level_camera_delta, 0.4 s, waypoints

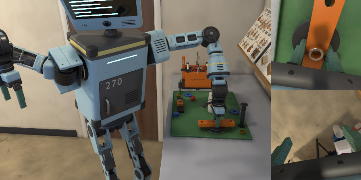R -479 393 805, 1 100 0, 78 0 -63, 110. L 413 801 1186, 0 100 1, 5 -1 100, 40. Base. Camera 1627, -3 43 90, 100 7 0

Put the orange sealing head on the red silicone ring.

R499500501500500500500 L509388517499522499489 B500500500
